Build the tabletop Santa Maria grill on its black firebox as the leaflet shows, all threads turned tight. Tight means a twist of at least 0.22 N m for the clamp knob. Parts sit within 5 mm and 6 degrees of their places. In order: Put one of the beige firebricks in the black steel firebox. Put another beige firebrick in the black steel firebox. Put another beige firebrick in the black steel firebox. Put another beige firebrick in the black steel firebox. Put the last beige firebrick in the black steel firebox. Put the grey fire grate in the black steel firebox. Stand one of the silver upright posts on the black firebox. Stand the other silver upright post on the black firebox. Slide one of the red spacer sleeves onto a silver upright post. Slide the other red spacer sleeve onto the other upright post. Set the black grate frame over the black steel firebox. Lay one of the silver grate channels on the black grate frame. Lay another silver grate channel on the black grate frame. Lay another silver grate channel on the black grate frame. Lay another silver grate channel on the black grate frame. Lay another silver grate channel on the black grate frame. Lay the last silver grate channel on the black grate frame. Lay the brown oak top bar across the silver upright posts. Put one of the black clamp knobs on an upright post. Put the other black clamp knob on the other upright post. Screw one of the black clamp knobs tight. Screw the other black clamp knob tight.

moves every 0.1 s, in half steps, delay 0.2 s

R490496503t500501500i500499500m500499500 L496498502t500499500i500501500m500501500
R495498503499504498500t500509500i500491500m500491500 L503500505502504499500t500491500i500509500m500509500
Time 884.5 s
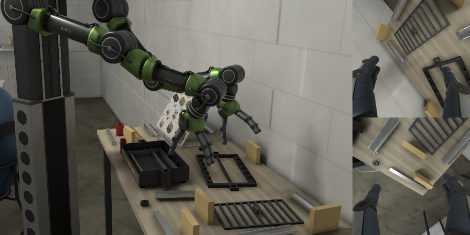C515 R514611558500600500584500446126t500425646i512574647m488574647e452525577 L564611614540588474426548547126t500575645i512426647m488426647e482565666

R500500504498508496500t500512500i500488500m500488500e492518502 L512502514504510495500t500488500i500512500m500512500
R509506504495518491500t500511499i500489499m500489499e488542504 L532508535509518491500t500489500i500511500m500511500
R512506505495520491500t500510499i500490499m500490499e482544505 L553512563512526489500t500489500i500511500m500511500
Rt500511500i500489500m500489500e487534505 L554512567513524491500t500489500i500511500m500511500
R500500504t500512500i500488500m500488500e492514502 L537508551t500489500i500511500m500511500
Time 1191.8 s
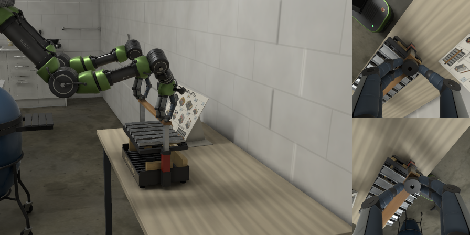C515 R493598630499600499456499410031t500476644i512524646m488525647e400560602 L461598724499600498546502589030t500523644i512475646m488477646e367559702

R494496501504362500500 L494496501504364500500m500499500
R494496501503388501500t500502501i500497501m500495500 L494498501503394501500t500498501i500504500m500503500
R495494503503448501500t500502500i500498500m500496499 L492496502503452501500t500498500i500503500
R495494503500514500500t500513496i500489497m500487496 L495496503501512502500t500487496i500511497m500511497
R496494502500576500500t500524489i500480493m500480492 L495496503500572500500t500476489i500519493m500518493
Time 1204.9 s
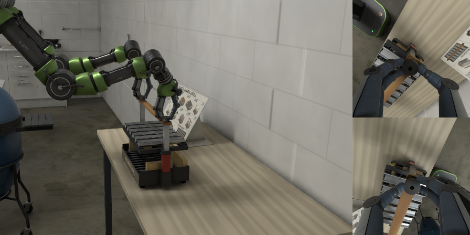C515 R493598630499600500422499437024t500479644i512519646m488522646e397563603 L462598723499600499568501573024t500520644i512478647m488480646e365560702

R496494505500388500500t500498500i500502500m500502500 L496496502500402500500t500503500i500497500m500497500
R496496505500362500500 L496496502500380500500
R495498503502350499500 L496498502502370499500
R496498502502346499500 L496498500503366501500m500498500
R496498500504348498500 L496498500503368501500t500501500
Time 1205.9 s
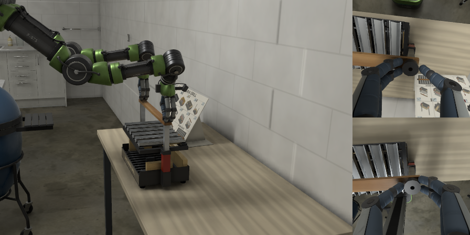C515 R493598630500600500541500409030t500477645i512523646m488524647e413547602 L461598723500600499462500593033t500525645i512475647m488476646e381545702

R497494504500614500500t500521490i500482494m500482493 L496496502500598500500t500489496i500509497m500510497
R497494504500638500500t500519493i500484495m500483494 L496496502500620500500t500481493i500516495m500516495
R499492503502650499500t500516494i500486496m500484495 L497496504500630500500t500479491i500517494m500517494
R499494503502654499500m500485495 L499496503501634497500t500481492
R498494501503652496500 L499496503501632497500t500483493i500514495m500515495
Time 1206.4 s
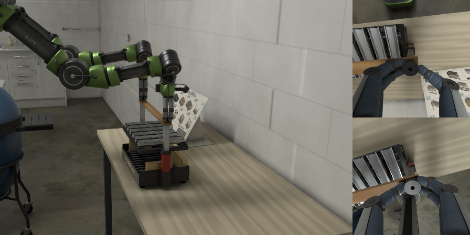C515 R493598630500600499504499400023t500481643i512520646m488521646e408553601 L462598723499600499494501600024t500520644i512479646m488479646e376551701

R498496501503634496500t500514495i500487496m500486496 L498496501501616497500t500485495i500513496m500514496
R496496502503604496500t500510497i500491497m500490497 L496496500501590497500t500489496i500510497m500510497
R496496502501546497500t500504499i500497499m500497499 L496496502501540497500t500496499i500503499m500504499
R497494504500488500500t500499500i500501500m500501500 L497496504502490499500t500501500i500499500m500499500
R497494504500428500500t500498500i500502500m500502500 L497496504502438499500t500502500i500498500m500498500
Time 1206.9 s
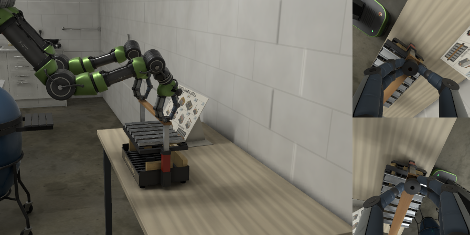C515 R493598630499600500422500438024t500480644i512520646m488521646e397563603 L462598723499600499568501573024t500520644i512479646m488479646e365560702

R496494505500388500500t500498500i500502500m500503500 L496496502500402500500t500502500i500498500m500498500
R495496503500362500500 L496496502500380500500i500498500
R496498502502350499500 L496498502500370500500
R496498502502346499500 L496498500503366501500
R496498500504348500500 L494498501503368501500
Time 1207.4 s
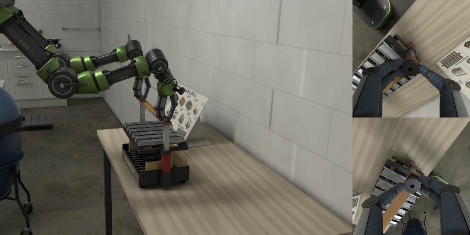C515 R493598630499600499451499413030t500477644i512523646m488525647e400560602 L461598724500600499541501591030t500523644i512476646m488477646e369557702

R496496500504366500500 L494498501503384501500
R495496498503392501500t500498500i500502500 L494496501503406501500m500499500
R494496501503430501500t500497501m500501500 L494496501503440501500t500502500i500499500m500498500
Lt500503501
R494496501500484500500
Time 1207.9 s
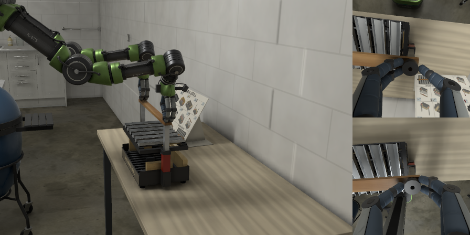C515 R493598630500600500541500409031t500476644i512524646m488525647e414547602 L461599723500600499462501592030t500523644i512476646m488476646e381545702

R496496500500494500500t500499500 L496498500500496500500i500499500
Lt500501500
Rt500499500 Lt500501500
hold
R496498500500504500500t500504500i500497500m500496500 L496498502500502500500t500496500i500503500m500504500
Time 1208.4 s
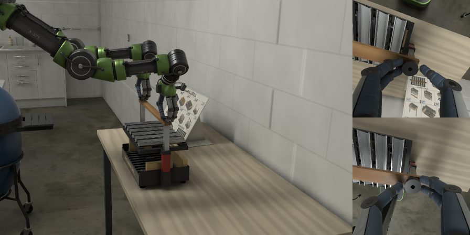C515 R493598630500600500556500417035t500474645i512525646m488526647e416543603 L461598723500600500449500586035t500526645i512475646m488475646e383541702

R496498500500522500500t500504499m500497499 L495498503500520500500i500504500
R496496500500548500500t500515495i500489497m500488497 L495496503500542500500t500496500
R496496502499586498500t500502500i500499500m500498500 L496496500499576498500t500492498i500506499m500506499
R496496502499618498500t500512496i500491497m500490497 L496496502499602498500t500482493i500514496m500513496
R497496504500638500500t500523490i500482493m500481493 L496496502500620500500t500477490i500519494m500518494
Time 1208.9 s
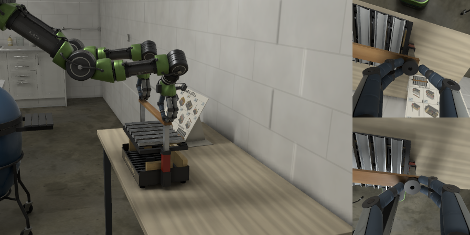C515 R493598630500600500548500412027t500478644i512522646m488522646e415545602 L461598724500600500456500590029t500523645i512477646m488478646e382543702

R497496504502648499500t500526487i500479492m500478491 L497496504500630500500t500483493i500516495m500513496
R497494504502652499500t500524490m500479493 L496496502502634499500t500486495i500514496m500511496
R498494501502650499500t500522491i500481493m500480493 L498496501501632497500t500488496i500511497m500509497
R496496502503632496500t500521491m500481493 L496496502503616496500t500490497i500510497m500507498
R496496502503602496500t500516494i500486496m500486495 L498498501501590497500t500493498i500507498m500505499
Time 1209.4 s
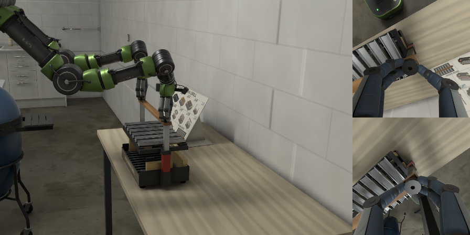C515 R493598630499600499466499406023t500481643i512521645m488521646e403558601 L462598723499600499529502596023t500520644i512478646m488481646e371555701

R497496504503546496500t500506498i500495499m500495499 L498498501501540497500t500497499i500502499m500502499
R497496504501488497500t500499500i500501500m500501500 L499496503501490497500t500500499i500499500m500499500
R498496505500430500500t500498500i500502500m500502500 L497496504500438500500t500502500i500498500m500498500
R497496504500388500500i500502500m500502500 L496496502500402500500t500503500i500497500m500497500
R497496504500364500500 L496496502500380500500
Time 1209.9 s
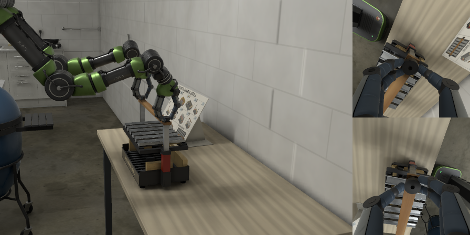C515 R493598630500600500420500440026t500479644i512522646m488522646e396563603 L462598723500600500571501570026t500521644i512477646m488480646e365561703

R496496502502352499500 L496498502502370499500i500499500
R496496502502348499500 L496498500502366499500
R494496501503350501500 L494498501503368501500m500498500
R496496500503368501500 L494498501503386501500t500501500
R494496501503398501500t500500501i500497500m500501500 L494496501503412501500t500498501i500504500m500502500
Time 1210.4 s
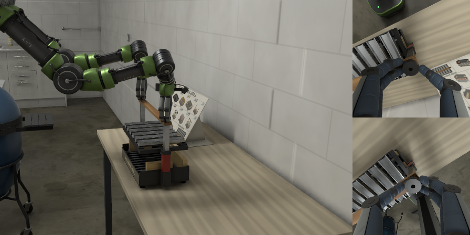C515 R493598630500600499490499400029t500478644i512525646m488524646e406555601 L462598723500600499506501600031t500524645i512474646m488477646e374553701

R494496501503454501500t500501501i500498500m500497500 L495496503503460501500t500497500i500503500
R495496503503510501500t500514496i500488497m500487497 L495496503500510500500t500486496i500511497m500512497
R496496502500570500500t500526488i500479493m500477492 L496496502500560500500t500476489i500519493m500519493
R496496502500612500500t500528485i500478491m500476490 L496496502500598500500t500484494i500514496m500513496
R496494502500638500500t500524489i500481493m500477492 L496494502500620500500t500486495
